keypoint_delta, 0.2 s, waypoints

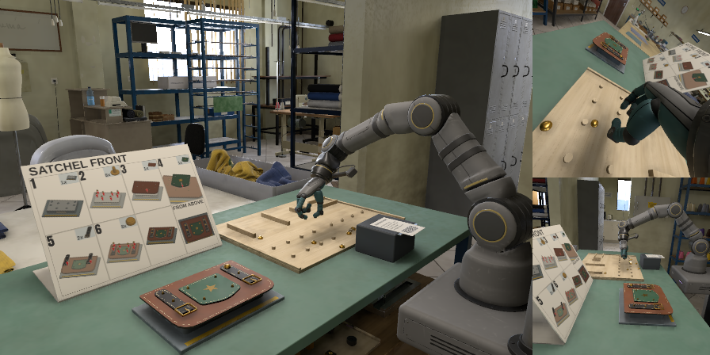R 116 377 1048, 3 98 -19, -86 -7 -50, 11, tips 14 23 91, 14 56 92, 5 36 63. Base. Camera 450, 0 24 97, 100 1 0

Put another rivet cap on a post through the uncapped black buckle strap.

R497531499502501502504501499t500500501i500499500m500500500
